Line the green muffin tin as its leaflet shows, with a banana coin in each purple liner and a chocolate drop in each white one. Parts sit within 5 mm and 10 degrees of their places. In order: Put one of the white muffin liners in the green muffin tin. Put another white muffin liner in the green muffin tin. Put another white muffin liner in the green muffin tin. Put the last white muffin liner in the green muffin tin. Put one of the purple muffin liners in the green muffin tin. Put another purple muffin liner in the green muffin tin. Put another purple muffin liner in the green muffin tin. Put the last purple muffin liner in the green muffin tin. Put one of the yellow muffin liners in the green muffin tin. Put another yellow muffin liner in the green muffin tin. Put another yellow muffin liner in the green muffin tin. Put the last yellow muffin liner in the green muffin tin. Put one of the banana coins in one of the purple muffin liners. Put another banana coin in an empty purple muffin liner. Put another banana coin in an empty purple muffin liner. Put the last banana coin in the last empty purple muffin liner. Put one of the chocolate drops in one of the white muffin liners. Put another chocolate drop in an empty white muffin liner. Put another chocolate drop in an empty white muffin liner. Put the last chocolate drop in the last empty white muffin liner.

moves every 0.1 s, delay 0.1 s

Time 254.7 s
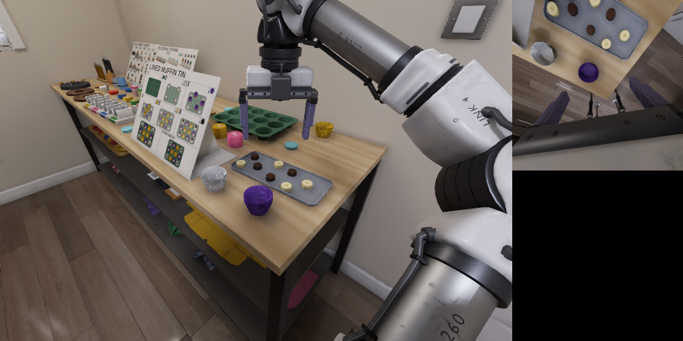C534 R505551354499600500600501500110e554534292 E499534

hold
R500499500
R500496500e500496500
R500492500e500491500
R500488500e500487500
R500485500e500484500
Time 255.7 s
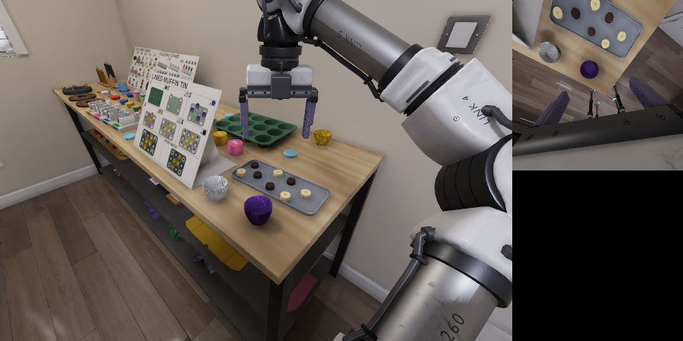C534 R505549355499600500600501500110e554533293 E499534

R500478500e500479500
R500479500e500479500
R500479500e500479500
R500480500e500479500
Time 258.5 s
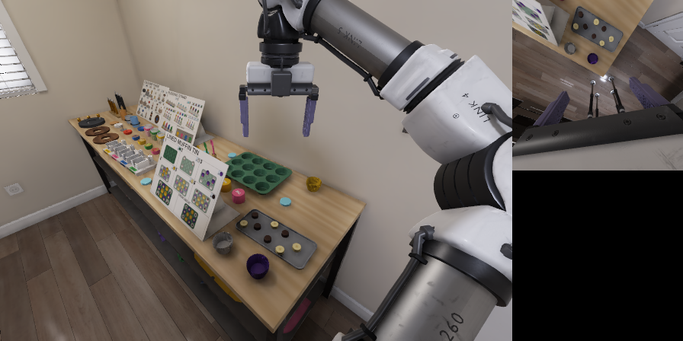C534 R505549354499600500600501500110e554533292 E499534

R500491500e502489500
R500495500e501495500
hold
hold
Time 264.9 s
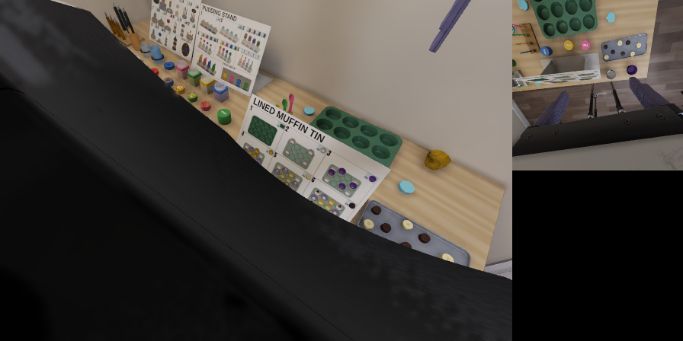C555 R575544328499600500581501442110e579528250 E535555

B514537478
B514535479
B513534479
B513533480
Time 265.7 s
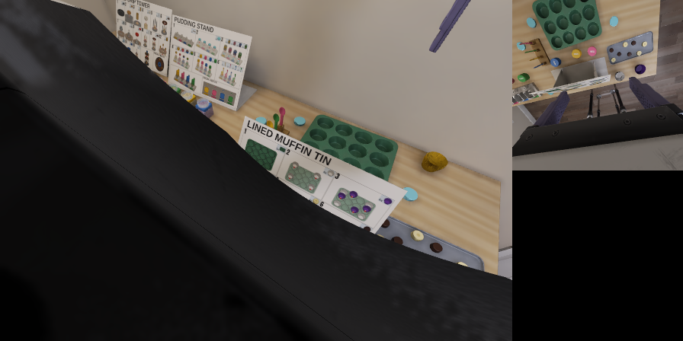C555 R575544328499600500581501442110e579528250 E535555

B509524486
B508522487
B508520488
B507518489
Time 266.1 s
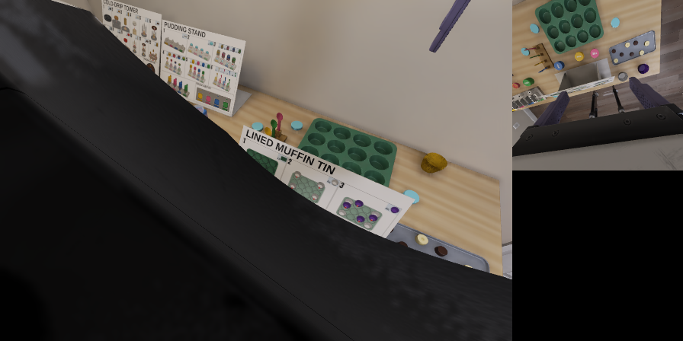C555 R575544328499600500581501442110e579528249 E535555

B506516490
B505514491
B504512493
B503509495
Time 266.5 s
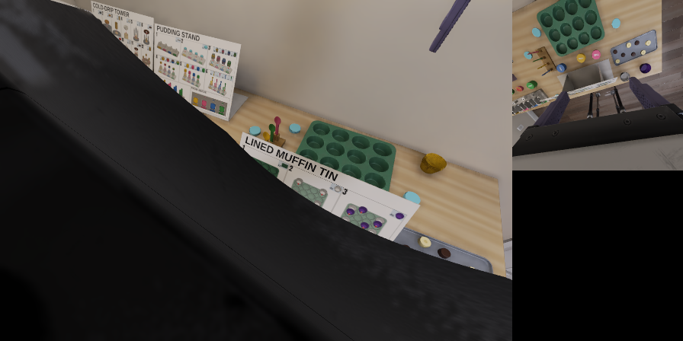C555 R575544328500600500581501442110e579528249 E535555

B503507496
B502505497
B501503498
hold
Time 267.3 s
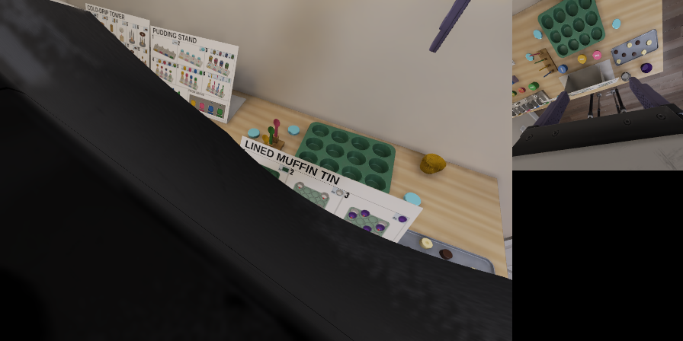C555 R575544328500600500581501442110e579528249 E535555

E495500
E475498
E444496
E410495
E383493
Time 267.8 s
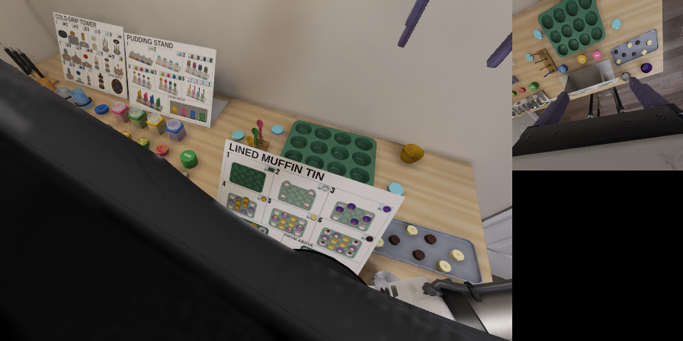C554 R555544342499600500591501458110e575528265 E524554

E369492
E372492
E390494
E421496
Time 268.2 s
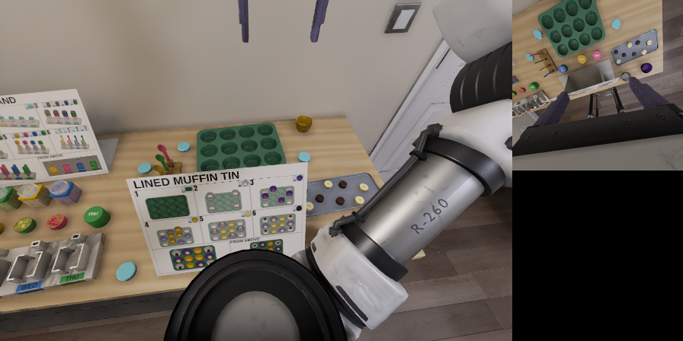C552 R490545358499600500599501512110e547529302 E493552

hold
hold
hold
hold
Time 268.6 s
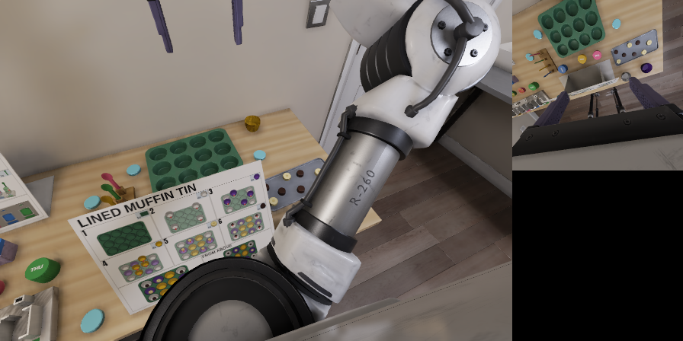C552 R472545356499600500596501526110e536529309 E484552

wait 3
B502498499
B508494495
B513491491
B511492492
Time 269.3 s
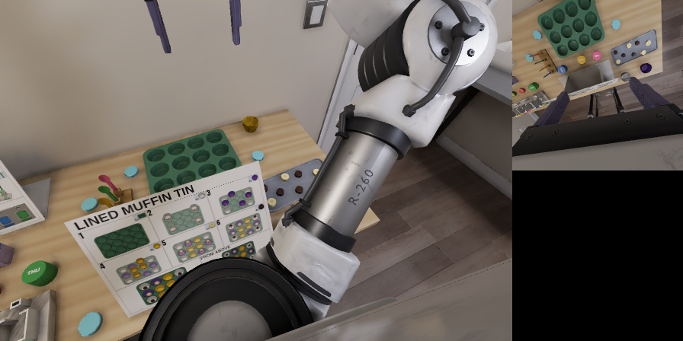C551 R471545356500600500596500527110e537529311 E484552

hold
hold
hold
hold
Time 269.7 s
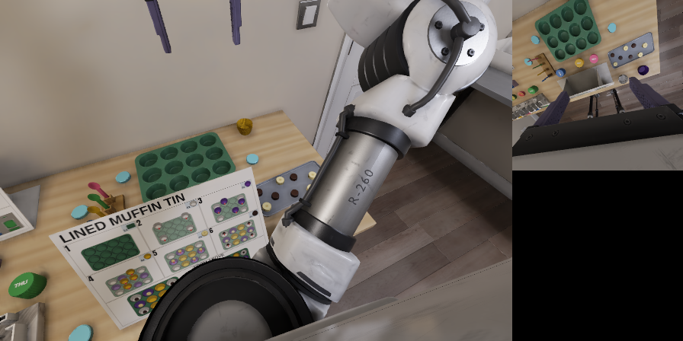C552 R471545356499600500596501527110e536529310 E484552

hold
hold
hold
hold
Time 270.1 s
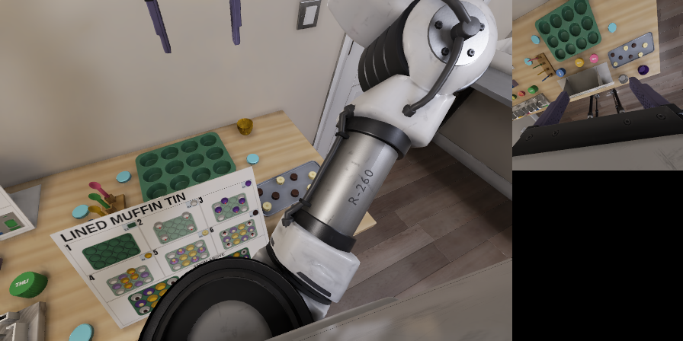C552 R471545356499600500596501527110e536529310 E484552

hold
R504506497500502500460
R508512494500504499460
R514519490500506499460
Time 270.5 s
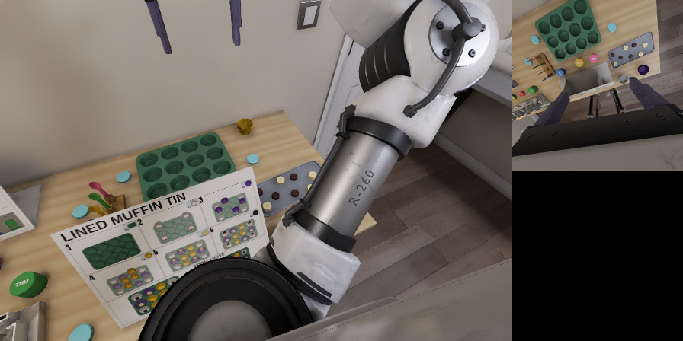C552 R472547355500600500597500525110e538530308 E484552

R518526487500508500500
R522534483500511501460
R526540480500513500460e534517476
R528542479500513500460e534517472
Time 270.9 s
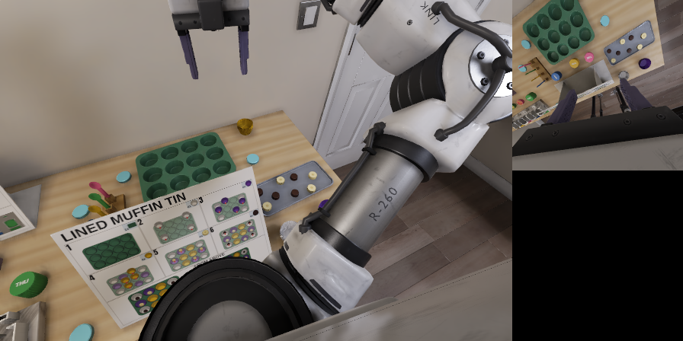C552 R481560348500600500599500511070e551536300 E484552

R528542479499513500462
R527542479499513500500
R527542479500514500500
R528541479500514500500
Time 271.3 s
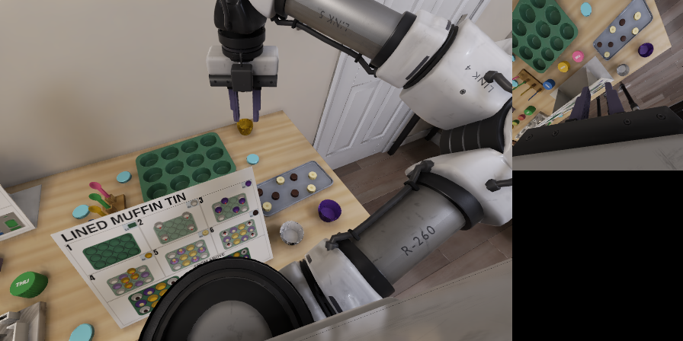C552 R491576340500600500600500493026e561543291 E484552

R528541479500513500500e523521464
R526543480500513500500e520520464
R524545481499513500500
R521547484499513500500
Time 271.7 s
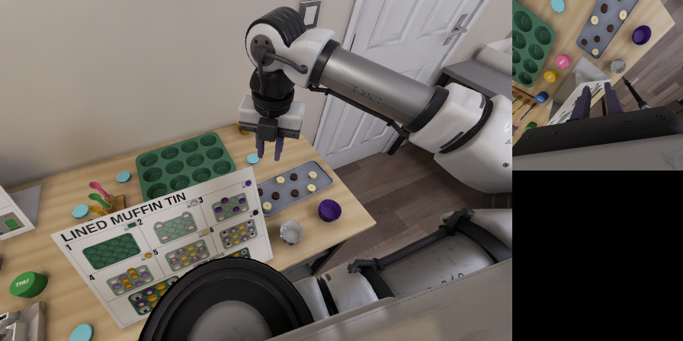C552 R504597330500600500596500471026e573556272 E484552

R518549486500513500500
R517549487500514500500
R517549487500514500500
R517550488500513500500
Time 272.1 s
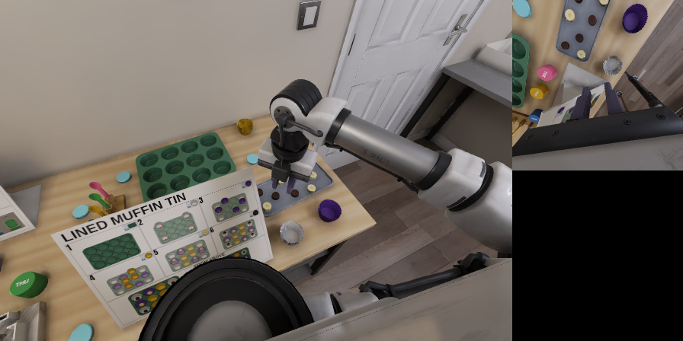C552 R512619324500600500587500451026e578567261 E484552

R516549488500513500500
R514545489500512500500
R512539490500510499500
R509530493500508499500
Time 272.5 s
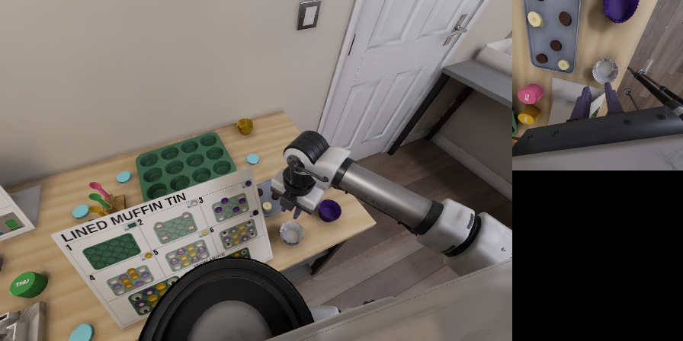C552 R519640319500600500577500436026e579576252 E484552

R506522496501506500500
R504514497501504500500
R502507498500502500500
hold
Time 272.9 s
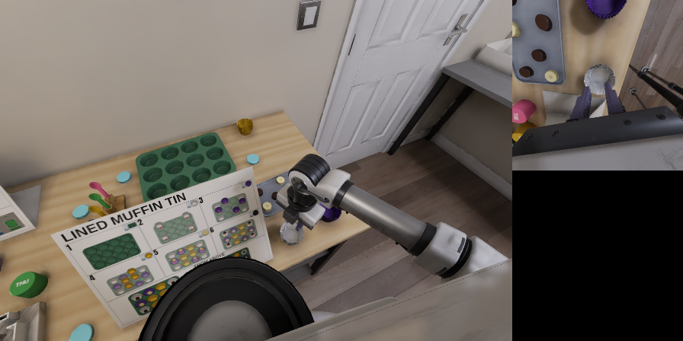C552 R521648317500600500571500430026e579579249 E484552

hold
R500500500
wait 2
R500506499
R500514497
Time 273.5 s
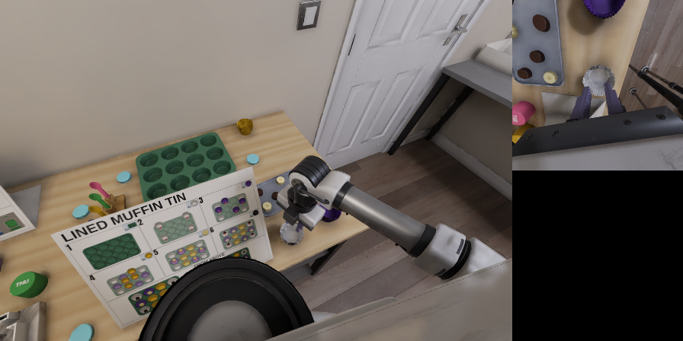C552 R521649317500600500571500430026e579579249 E484552

R500519498
R499521498
R500518499
R500513500
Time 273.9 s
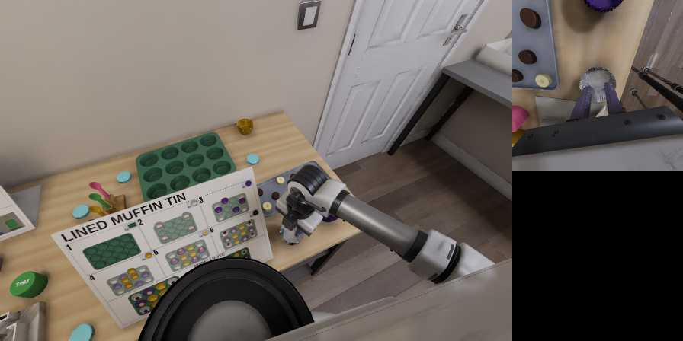C552 R521657315500600500571500430026e579584248 E484552

R500509500
R500506500500500500510
hold
hold
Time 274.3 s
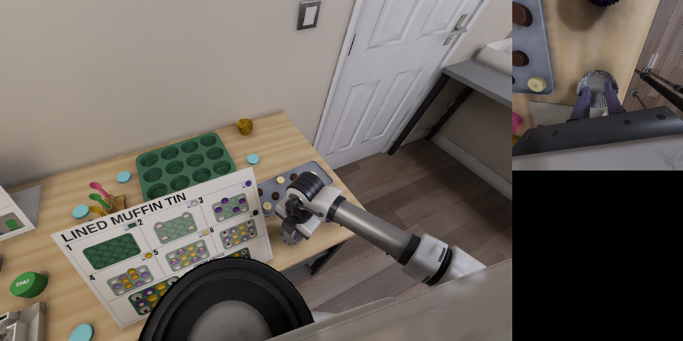C552 R521661316500600500571500430026e579585249 E484552

hold
hold
hold
R500493500
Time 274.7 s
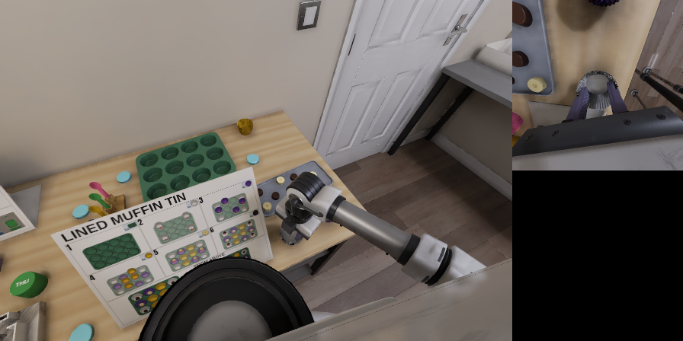C552 R521661316500600500571500430034e579585249 E484552

R500485500
R500479500e500493498
R499474502
R496468507
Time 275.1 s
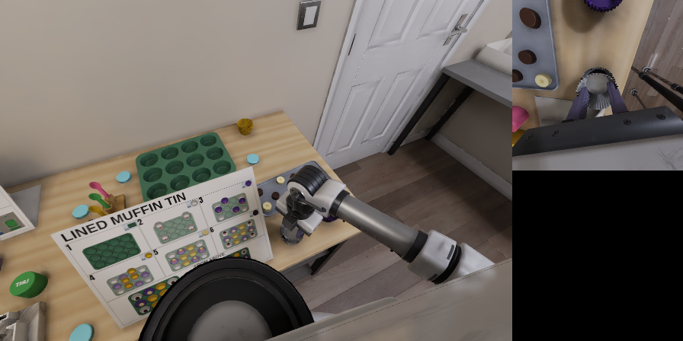C552 R521652316500600500571500430034e579581248 E484552

R493464513
R490462520
R488460525500499500500
R485460527
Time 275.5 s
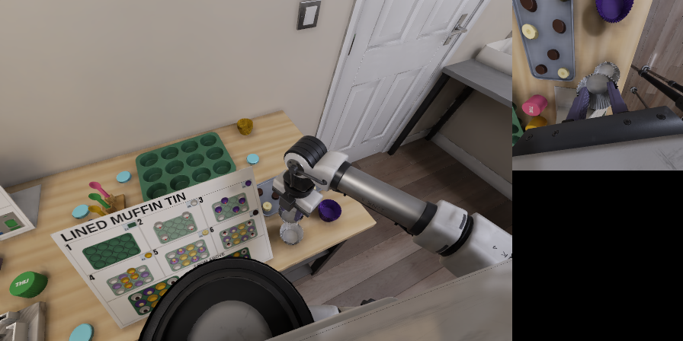C552 R517635324500600500572500430034e579572259 E484552

R483463529500498500500
R480470533500497500500
R476478536500497500500
R472491538500496500500
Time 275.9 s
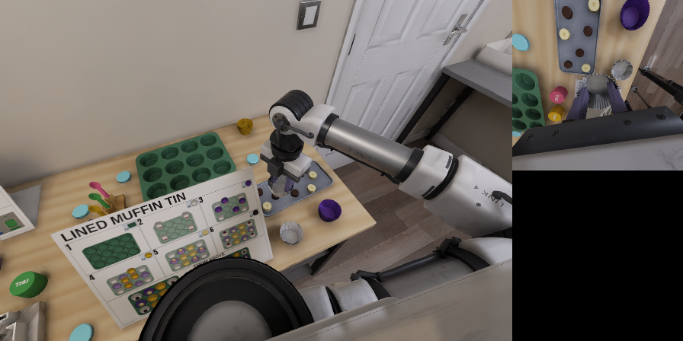C552 R508621338500600500574500433035e574565277 E484552

R470502539500495500500
R470513537500495500500
R470521535501496500500
R470524532501496500500
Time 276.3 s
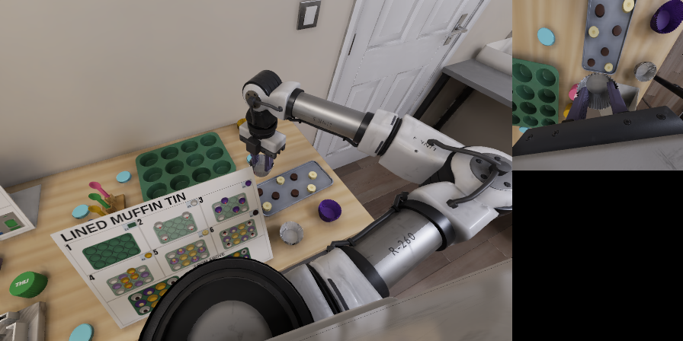C552 R495626354500600499579499438035e565566298 E484552

R469525531501496500500
R467526530501496501500
R466525528501496501500
R466525527501496500500
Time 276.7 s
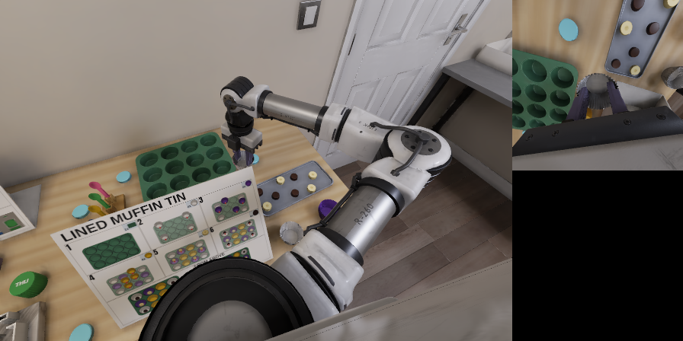C552 R481637367500600500582500443035e553572314 E484552

R466525526500497500500
R467524523e470518525
R471521519501499500500
R479517514501499500500
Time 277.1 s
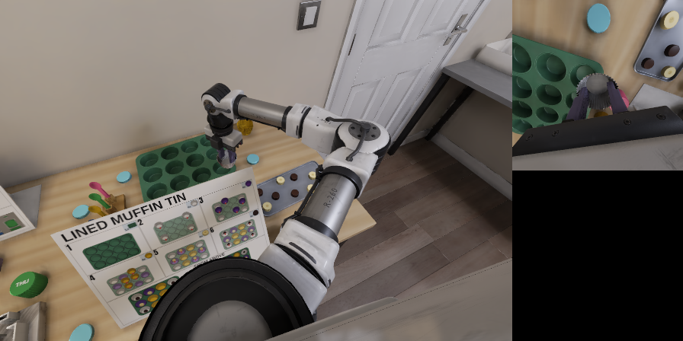C552 R467647378500600499584499446035e539579325 E484552

R486513509
R491508505
R495505503
hold
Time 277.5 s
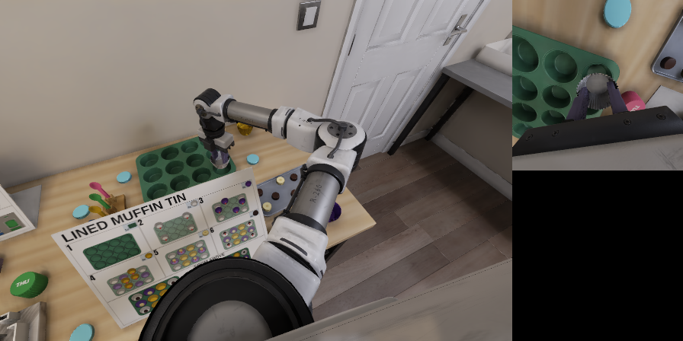C552 R463652380500600499584499446035e534581328 E484552

hold
hold
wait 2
R501506501
R501514501
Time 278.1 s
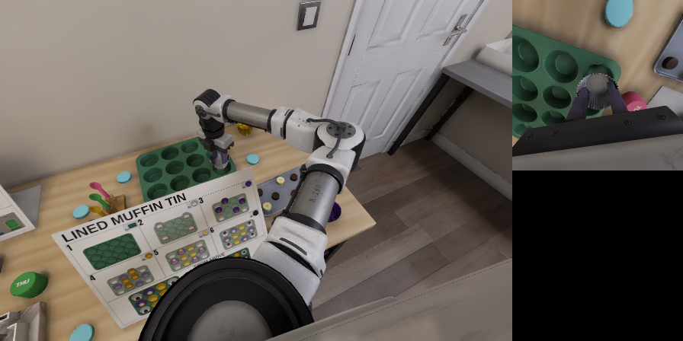C552 R463653381500600500584500446035e534582328 E484552

R501520500
R501521500
R500518501
R500514500
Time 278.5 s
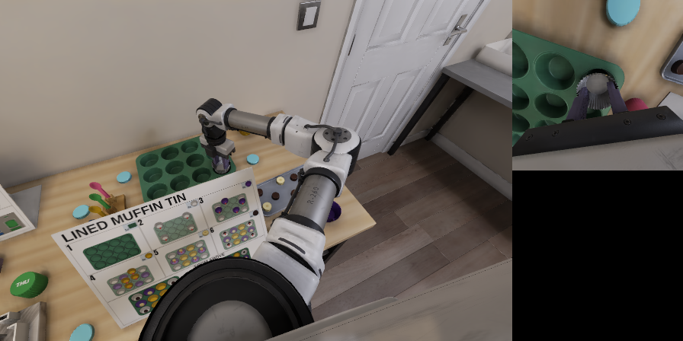C552 R463661381500600500584500446035e534586328 E484552

R500510500
R500506500
hold
hold
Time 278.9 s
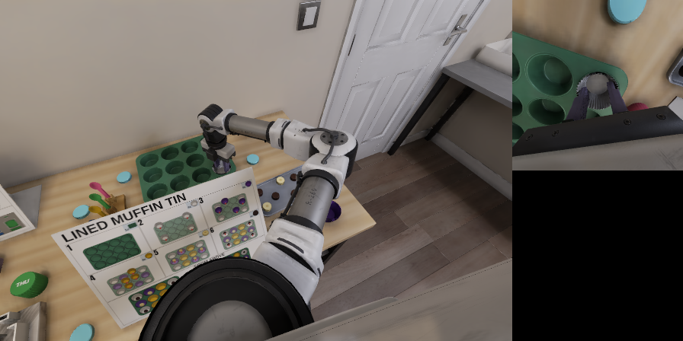C552 R463664381500600500584500446035e533587328 E484552

R500500500501500500491
hold
hold
hold
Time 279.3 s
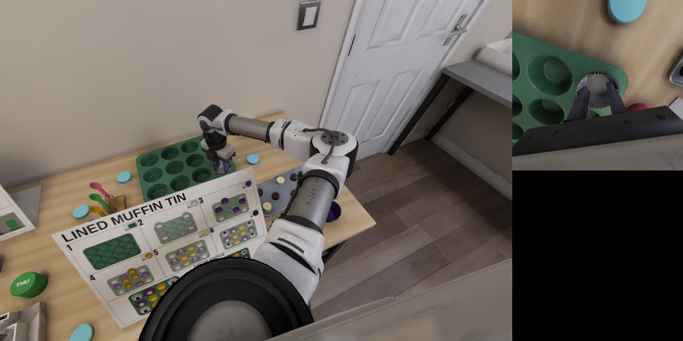C552 R463664381500600501584500446026e534587328 E484552

hold
hold
R500493500
R501485500
R504479497
